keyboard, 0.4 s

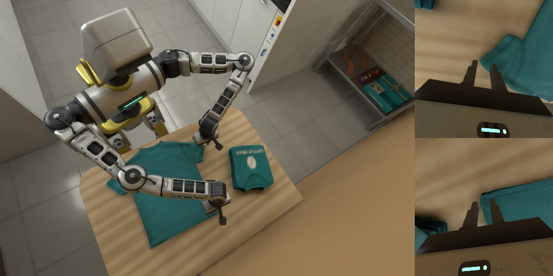R 151 925 77, 11 97 -20, -90 2 -44, 26. L 98 923 383, 0 100 0, -90 0 -44, 29. Base. Camera 1768, 11 91 41, 99 -12 0

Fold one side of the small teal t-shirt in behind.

R> f1 s1 L> f2
